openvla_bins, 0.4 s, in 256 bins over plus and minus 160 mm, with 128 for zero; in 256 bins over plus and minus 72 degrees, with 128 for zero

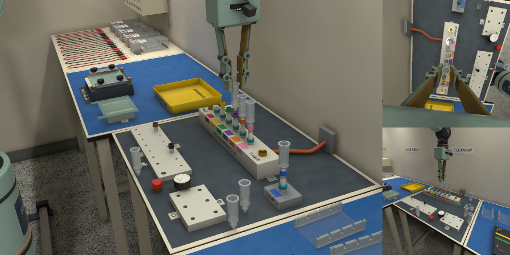R 119 -126 1156, 7 90 44, -93 22 -29, 25. Base. Camera 600, -7 -90 -44

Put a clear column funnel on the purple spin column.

128 135 131 127 128 127 31 128 128 128
